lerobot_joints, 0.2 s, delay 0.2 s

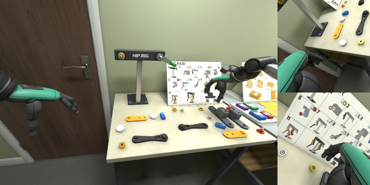R joints 104 76 -73 81 81 -68 11, 612 -493 143, 2 0 -100, 100 -9 1, 72, tips 15 4 125, 24 90 125, 6 91 125, -10 40 66, -21 39 59. L joints 124 75 -91 122 99 -65 7, 487 196 159, 0 0 -100, -75 67 0, 96, tips 15 12 123, 21 -106 124, 4 -106 125, -13 -107 122, -28 -104 102. Torso joints 142. Base. Camera 214 -15 403, 86 -16 -49, -16 -99 4
{"right_j1.pos": 103.7, "right_j2.pos": 75.8, "right_j3.pos": -73.1, "right_j4.pos": 81.2, "right_j5.pos": 80.6, "right_j6.pos": -67.8, "right_j7.pos": 10.9, "right_grip.pos": 75, "right_thumb_x.pos": 15.0, "right_thumb_y.pos": 3.6, "right_thumb_z.pos": 124.8, "right_index_x.pos": 23.6, "right_index_y.pos": 90.1, "right_index_z.pos": 125.4, "right_middle_x.pos": 6.4, "right_middle_y.pos": 90.6, "right_middle_z.pos": 125.2, "right_ring_x.pos": -9.9, "right_ring_y.pos": 40.2, "right_ring_z.pos": 66.1, "right_little_x.pos": -21.0, "right_little_y.pos": 39.2, "right_little_z.pos": 59.4, "left_j1.pos": 123.7, "left_j2.pos": 75.0, "left_j3.pos": -90.6, "left_j4.pos": 121.8, "left_j5.pos": 99.0, "left_j6.pos": -65.2, "left_j7.pos": 6.9, "left_grip.pos": 100, "left_thumb_x.pos": 15.1, "left_thumb_y.pos": 12.0, "left_thumb_z.pos": 123.1, "left_index_x.pos": 21.1, "left_index_y.pos": -105.7, "left_index_z.pos": 124.2, "left_middle_x.pos": 4.0, "left_middle_y.pos": -106.2, "left_middle_z.pos": 125.3, "left_ring_x.pos": -12.5, "left_ring_y.pos": -106.9, "left_ring_z.pos": 121.5, "left_little_x.pos": -28.1, "left_little_y.pos": -104.4, "left_little_z.pos": 102.2, "t1.pos": 141.7, "forward.pos": 0.0, "left.pos": 0.0, "turn_left.pos": 0.0}

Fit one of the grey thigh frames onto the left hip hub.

{"right_j1.pos": 97.6, "right_j2.pos": 77.8, "right_j3.pos": -72.1, "right_j4.pos": 68.8, "right_j5.pos": 87.5, "right_j6.pos": -61.3, "right_j7.pos": -4.8, "right_grip.pos": 75, "right_thumb_x.pos": 15.3, "right_thumb_y.pos": 4.0, "right_thumb_z.pos": 124.7, "right_index_x.pos": 23.6, "right_index_y.pos": 89.9, "right_index_z.pos": 125.4, "right_middle_x.pos": 6.4, "right_middle_y.pos": 90.9, "right_middle_z.pos": 125.1, "right_ring_x.pos": -10.0, "right_ring_y.pos": 40.3, "right_ring_z.pos": 66.7, "right_little_x.pos": -21.5, "right_little_y.pos": 39.6, "right_little_z.pos": 59.1, "left_j1.pos": 123.7, "left_j2.pos": 75.1, "left_j3.pos": -90.6, "left_j4.pos": 121.8, "left_j5.pos": 99.0, "left_j6.pos": -65.2, "left_j7.pos": 6.9, "left_grip.pos": 100, "left_thumb_x.pos": 15.1, "left_thumb_y.pos": 12.0, "left_thumb_z.pos": 123.1, "left_index_x.pos": 21.1, "left_index_y.pos": -105.6, "left_index_z.pos": 124.2, "left_middle_x.pos": 4.0, "left_middle_y.pos": -106.2, "left_middle_z.pos": 125.3, "left_ring_x.pos": -12.5, "left_ring_y.pos": -106.9, "left_ring_z.pos": 121.5, "left_little_x.pos": -28.1, "left_little_y.pos": -104.4, "left_little_z.pos": 102.2, "t1.pos": 141.7, "forward.pos": 0.0, "left.pos": 0.0, "turn_left.pos": 0.0}
